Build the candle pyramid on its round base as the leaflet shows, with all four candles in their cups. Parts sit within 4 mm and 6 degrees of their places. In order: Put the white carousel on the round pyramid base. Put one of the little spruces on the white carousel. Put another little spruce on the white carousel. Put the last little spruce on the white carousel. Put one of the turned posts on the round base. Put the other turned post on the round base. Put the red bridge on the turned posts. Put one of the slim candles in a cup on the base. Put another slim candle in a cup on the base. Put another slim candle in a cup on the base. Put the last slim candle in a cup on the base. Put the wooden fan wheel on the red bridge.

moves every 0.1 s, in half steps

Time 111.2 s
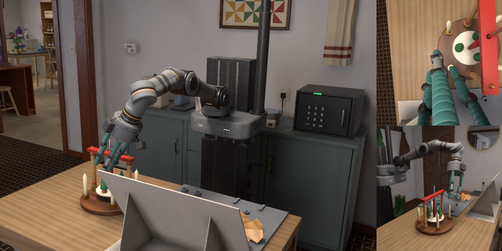C516 R435622552453588510492485599044e499557594

R584504469479486480500
R589506473479486480500
R586508477478486478500
R586512480478484478500
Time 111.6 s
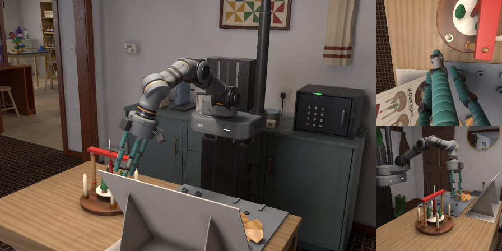C516 R451623546465593493481501598044e510548600

R585514482479484480500
R588516483481486479500
R589516485480486477500
R587516486480484477500
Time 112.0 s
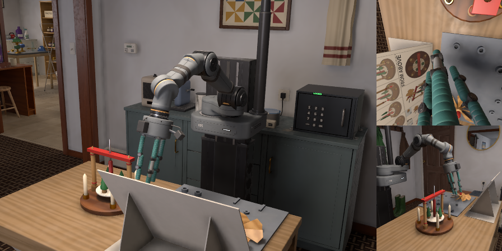C516 R472627542483595472471522593044e517541607

R585516487479484480500e529492529
R586516489479486480500
R588516488481486479500
R586514489481484479500
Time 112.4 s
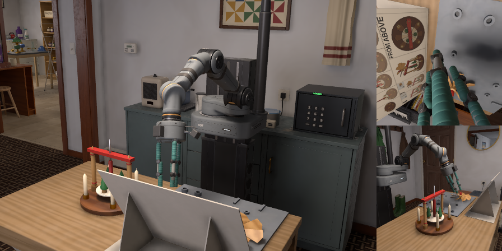C516 R491630539501590457465540584044e523540613

R586516489480484477500
R586516489478486478500
R589516489479486480500
R589516489481484479500
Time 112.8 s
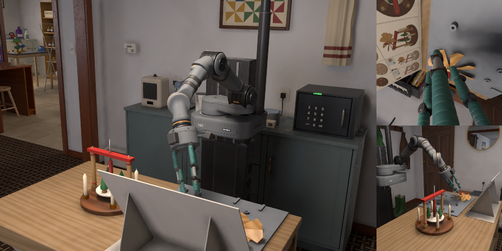C516 R510634537519581445463558572044e527542616

R589516489481484479500
R589520489482486481500
R593522489484488484500
R582520489489492490500
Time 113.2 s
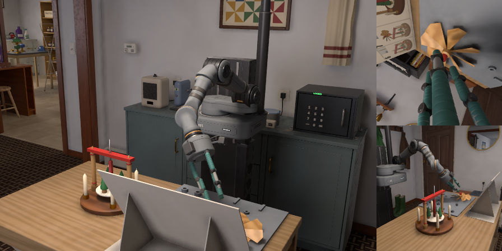C516 R529638534535570437465572560044e530549617

R561518489
R535514493499498498500
hold
hold
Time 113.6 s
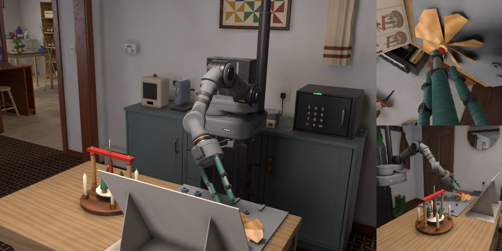C516 R536640533536569437465573559044e534551616

hold
R500500500
R505508492
R513522478499502498500
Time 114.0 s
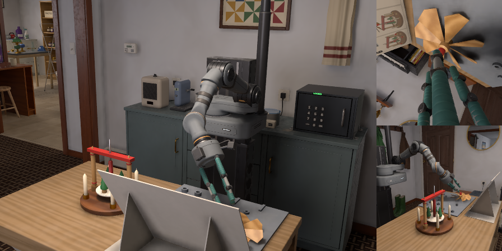C516 R536641532537569437465573559044e534552616

R517534466
R520538463
R520534467
R515526475
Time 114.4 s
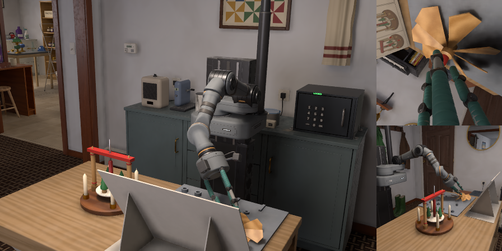C516 R541649524537568437466573559044e536559610

R509516483
R505508492e507514500
R501502497
hold
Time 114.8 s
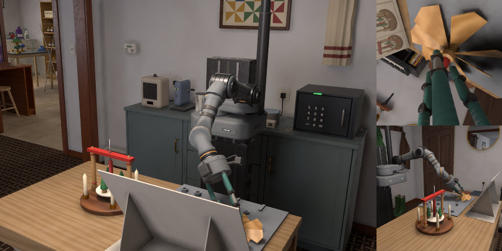C516 R542650523537568437466573559044e536562609

R498500501500500500469
hold
R500500500
hold
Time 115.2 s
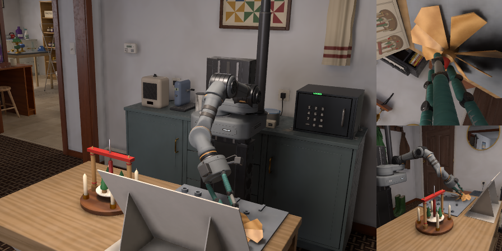C516 R542651523537568437466573559027e536562609

hold
hold
hold
hold
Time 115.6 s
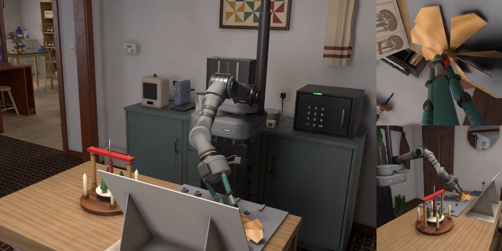C516 R541651523537568437466573559023e536562609

hold
hold
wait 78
R500476500
R497452502
